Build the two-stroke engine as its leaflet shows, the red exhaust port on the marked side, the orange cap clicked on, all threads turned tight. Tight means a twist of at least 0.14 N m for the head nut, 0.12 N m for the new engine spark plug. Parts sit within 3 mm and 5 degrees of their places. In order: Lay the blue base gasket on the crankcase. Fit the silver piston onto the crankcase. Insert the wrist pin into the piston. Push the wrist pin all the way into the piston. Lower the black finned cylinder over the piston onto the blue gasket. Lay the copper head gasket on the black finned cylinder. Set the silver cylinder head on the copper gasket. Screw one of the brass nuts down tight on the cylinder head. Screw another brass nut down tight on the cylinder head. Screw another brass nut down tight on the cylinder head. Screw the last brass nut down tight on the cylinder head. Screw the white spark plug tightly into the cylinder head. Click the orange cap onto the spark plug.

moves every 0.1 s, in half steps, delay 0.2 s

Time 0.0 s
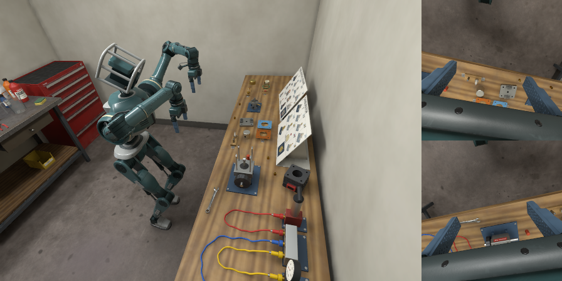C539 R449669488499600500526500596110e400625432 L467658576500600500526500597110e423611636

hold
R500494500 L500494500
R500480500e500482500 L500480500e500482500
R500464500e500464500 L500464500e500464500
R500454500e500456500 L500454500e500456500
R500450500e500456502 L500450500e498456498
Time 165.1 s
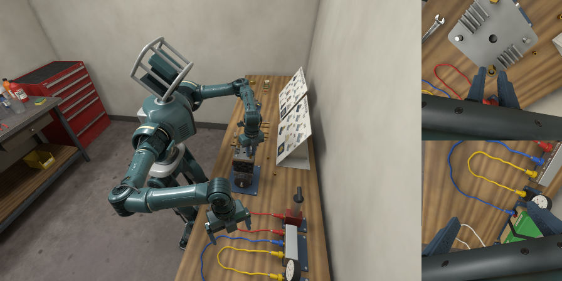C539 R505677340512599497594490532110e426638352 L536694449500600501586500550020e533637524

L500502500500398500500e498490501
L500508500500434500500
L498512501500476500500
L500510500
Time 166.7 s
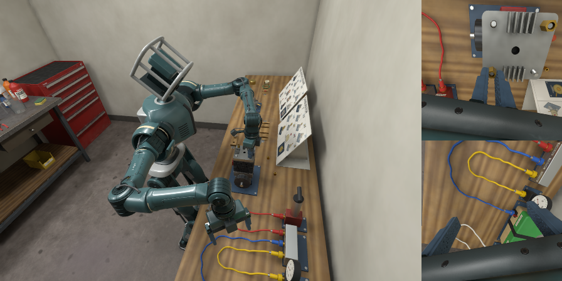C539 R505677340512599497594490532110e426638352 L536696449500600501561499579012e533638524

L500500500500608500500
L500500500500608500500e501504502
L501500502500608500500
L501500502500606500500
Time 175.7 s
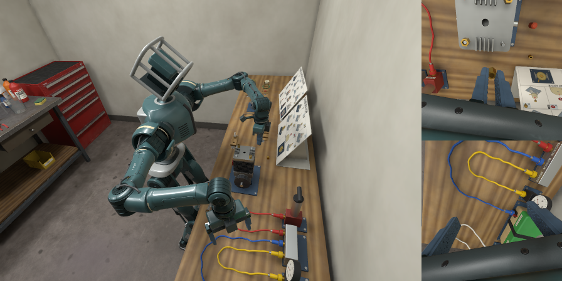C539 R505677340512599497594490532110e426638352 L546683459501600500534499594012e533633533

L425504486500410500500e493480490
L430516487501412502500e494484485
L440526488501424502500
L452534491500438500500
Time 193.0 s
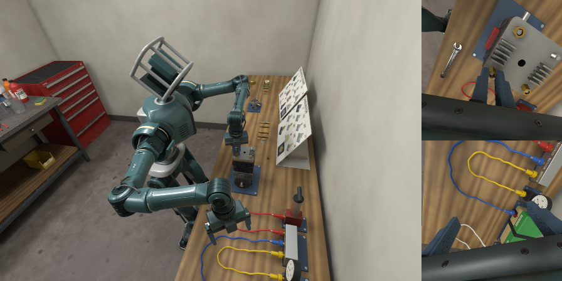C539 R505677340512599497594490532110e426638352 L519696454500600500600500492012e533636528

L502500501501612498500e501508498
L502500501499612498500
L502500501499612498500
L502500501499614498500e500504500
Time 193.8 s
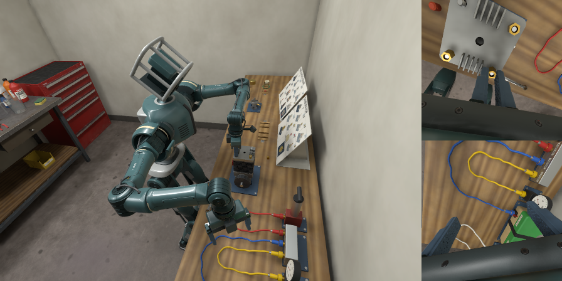C539 R505677340512599497594490532110e426638352 L519696454500600500481500402012e534640528

L502500499499612498500
L502500499499612498500
L502500499500606500500
L502498499500564500500
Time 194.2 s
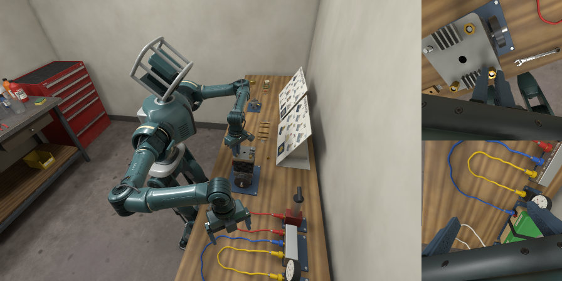C539 R505677340512599497594490532110e426638352 L519696454500600500415500447012e534642528

L502498499500524500500
hold
hold
L502498499499498498510
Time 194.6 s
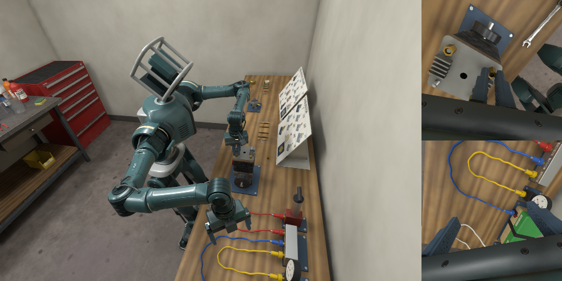C539 R505677340512599497594490532110e426638352 L519696454500600500400500495012e534644528

L502498499499498498508
hold
hold
hold
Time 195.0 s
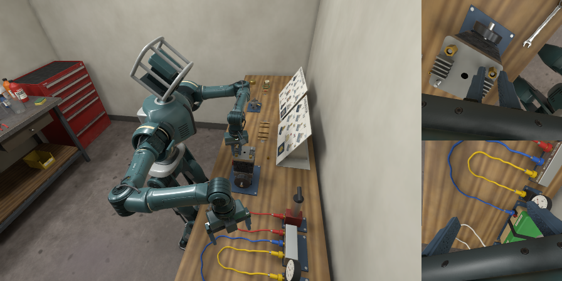C539 R505677340512599497594490532110e426638352 L519696454501600500400501495020e534643528

L499494498
L499488498500492500500
L500490500501454502500e499484502
L500496500501412502500
L500500500500392500500
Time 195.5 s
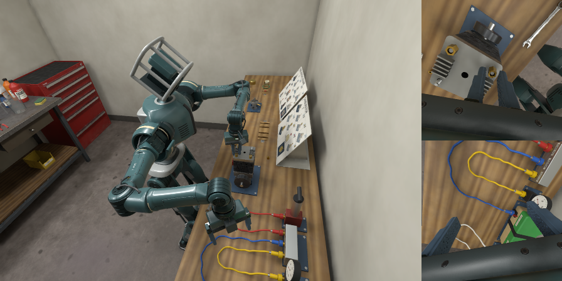C539 R505677340512599497594490532110e426638352 L519694454501600500400501493020e534643528

L498500501500390500500
L500500500500390500500e499488504
L500500500500388500500
L500500500500386500500
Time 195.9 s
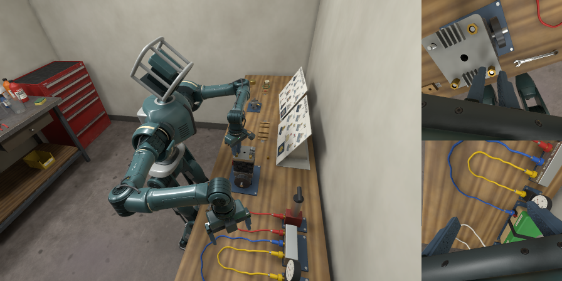C539 R505677340512599497594490532110e426638352 L519694454501600500438500421020e534640528

L500500500500388500500
L500500500500390500500e499486502
L500500500500388500500
L500500500498388501500
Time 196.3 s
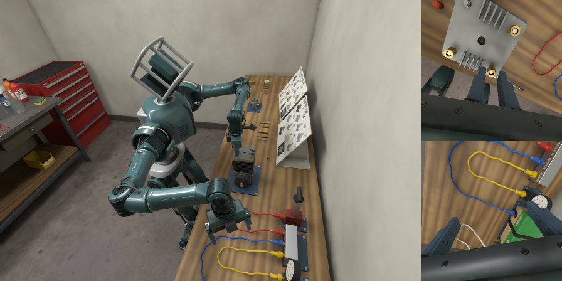C539 R505677340512599497594490532110e426638352 L519694454501600500507500400020e534639528

L500500500499388502500e498490501
L500500500501388502500
L500500500500388500500
L500500500500388500500e497482503
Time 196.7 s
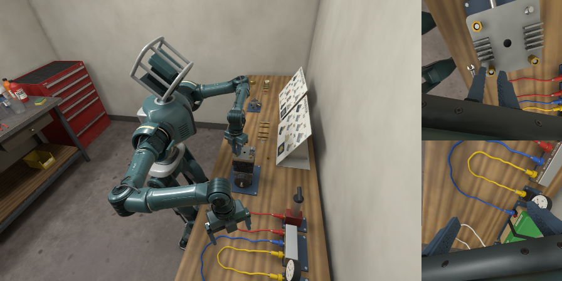C539 R505677340512599497594490532110e426638352 L519694454500600500585500447020e533635528

L500500500501390502500
L500500500501388502500
L500500500500388500500
L500498500500388500500e496482499
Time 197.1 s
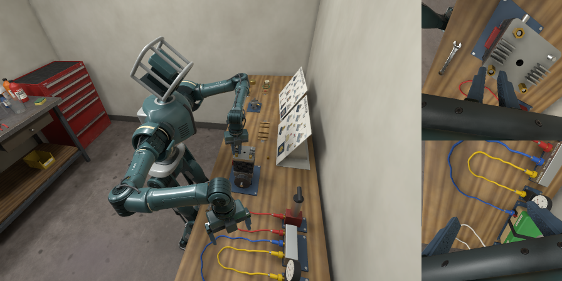C539 R505677340512599497594490532110e426638352 L519694454500600500596500528020e533632528

L498500501500398500500
L500508500500436500500
L500514500500476500500
L500512500
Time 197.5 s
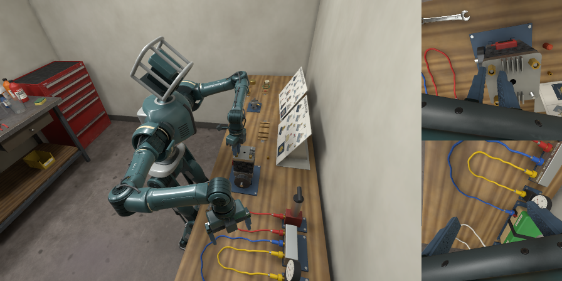C539 R505677340512599497594490532110e426638352 L519694454500600500555500584020e532630528

hold
hold
L500500500500502500480
hold
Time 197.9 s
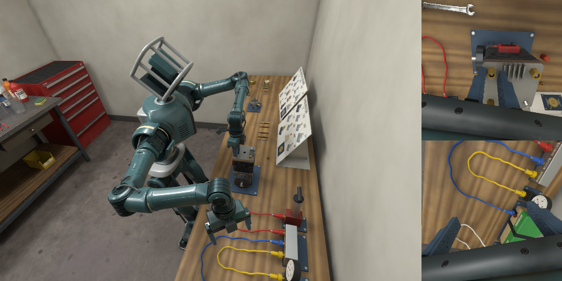C539 R505677340512599497594490532110e426638352 L519696454501600500545500589020e532631528

hold
hold
L500500500500506500500
L500500500500544500500e501500502
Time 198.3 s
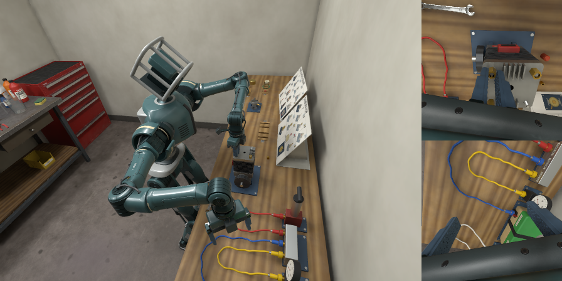C539 R505677340512599497594490532110e426638352 L519696454501600500546500589012e532631528

L500500500500584500500
L500500500500602500500
L500500500500604500500e503512503
L500498500500606500500
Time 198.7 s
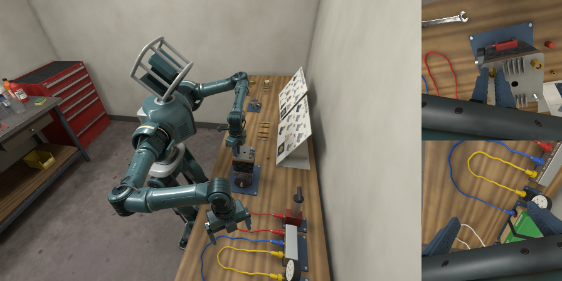C539 R505677340512599497594490532110e426638352 L519696454501600500572499570012e532631528

L500498500500606500500
L500498500500606500500e502510501
L502498499500606500500
L502498499499606498500
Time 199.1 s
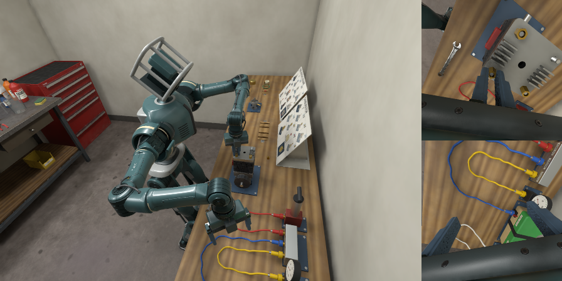C539 R505677340512599497594490532110e426638352 L519696454500600500600500498012e533635528

L502498499499604498500e502510499
L502498499500604500500
L502498499500606500500e501504504
L502498499499606498500
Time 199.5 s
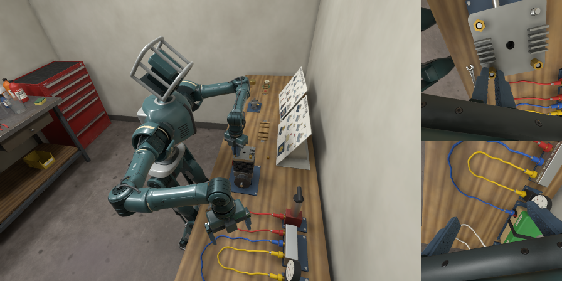C539 R505677340512599497594490532110e426638352 L519696454500600500569500427012e534637528

L502498499499606498500
L502498499499606498500
L502498499499606498500e501502504
L502498499500606500500
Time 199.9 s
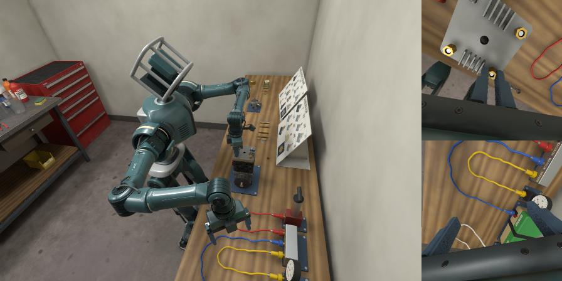C539 R505677340512599497594490532110e426638352 L519696454500600500486500401012e534640528

L502498499500606500500
L502498499498606499500e501504502
L502498499498598499500
L502498499500562500500
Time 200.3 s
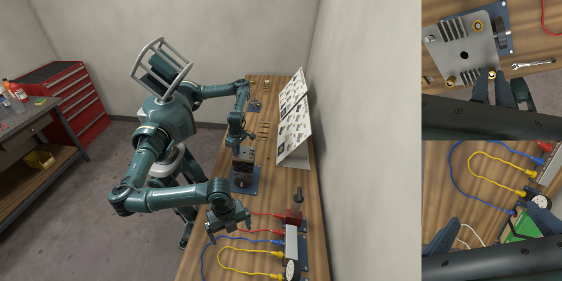C539 R505677340512599497594490532110e426638352 L519696454500600500419500441012e534641528

hold
L502498499500506500500
hold
hold
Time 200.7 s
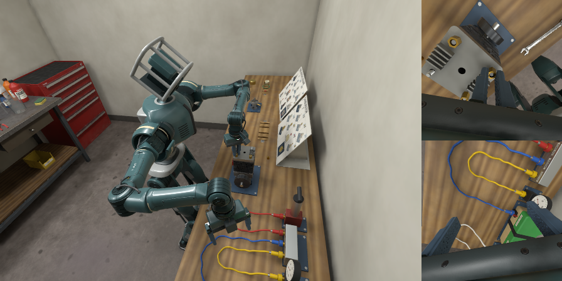C539 R505677340512599497594490532110e426638352 L519696454500600500404500473012e534642528

L502498499499502498510
L502498499499500498508
hold
hold
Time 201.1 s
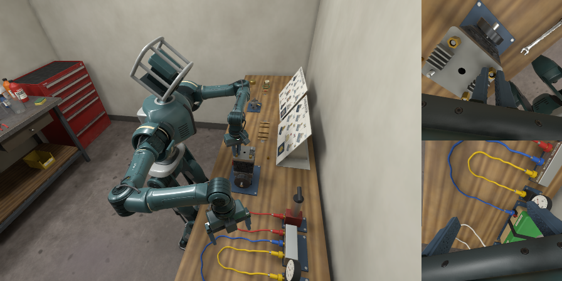C539 R505677340512599497594490532110e426638352 L519696454500600500403500474013e534642528

hold
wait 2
L498492501
L501480502500498500500
L507460508500488500500
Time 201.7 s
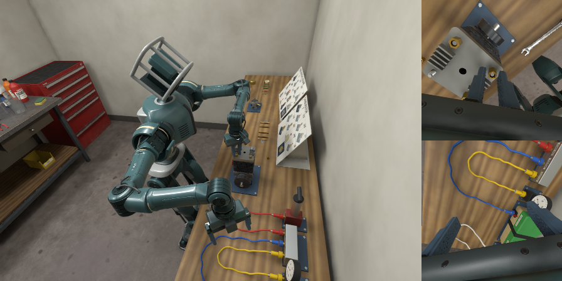C539 R505677340512599497594490532110e426638352 L519696454501600500403501474020e534642528

L517446516501474502512
L530444525501452502500
L542450536500432500500e497468540
L550468542500418500500e497474549
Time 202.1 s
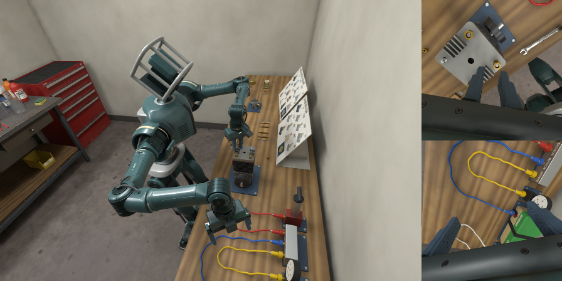C539 R505677340512599497594490532110e426638352 L521687457500600500408500461029e534638530

L553484545500412500500e498486551
L555498546501410502500e497494549
L555506546501412502500
L555512546500412500500
